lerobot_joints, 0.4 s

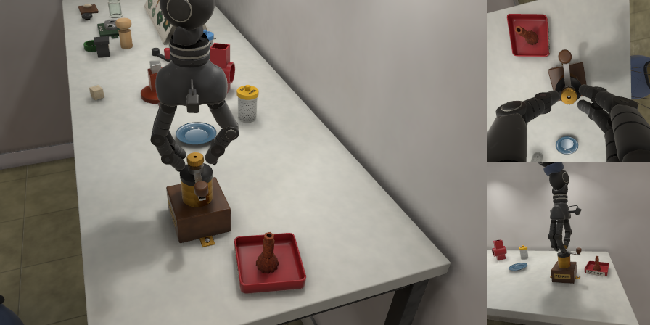R joints -24 137 19 109 -61 35 -15, 682 -481 157, 0 0 -100, -88 47 0, 34, tips 0 -28 176, 15 28 178, -15 27 179. Torso joints 494. Base. Camera 408 -1071 618, 43 68 -59, 85 -53 2
{"j1.pos": -24.3, "j2.pos": 137.5, "j3.pos": 18.7, "j4.pos": 108.8, "j5.pos": -61.2, "j6.pos": 35.0, "j7.pos": -15.5, "grip.pos": 22, "thumb_x.pos": 0.0, "thumb_y.pos": -28.5, "thumb_z.pos": 176.0, "index_x.pos": 15.2, "index_y.pos": 27.7, "index_z.pos": 178.4, "middle_x.pos": -15.2, "middle_y.pos": 27.5, "middle_z.pos": 178.6, "t1.pos": 494.1, "forward.pos": 0.0, "left.pos": 0.0, "turn_left.pos": 0.0}

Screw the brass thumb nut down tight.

{"j1.pos": -22.5, "j2.pos": 140.9, "j3.pos": 13.9, "j4.pos": 109.5, "j5.pos": -55.3, "j6.pos": 36.5, "j7.pos": -60.3, "grip.pos": 22, "thumb_x.pos": 0.0, "thumb_y.pos": -27.7, "thumb_z.pos": 175.9, "index_x.pos": 15.2, "index_y.pos": 28.1, "index_z.pos": 178.4, "middle_x.pos": -15.2, "middle_y.pos": 27.4, "middle_z.pos": 178.7, "t1.pos": 493.3, "forward.pos": 0.0, "left.pos": 0.0, "turn_left.pos": 0.0}
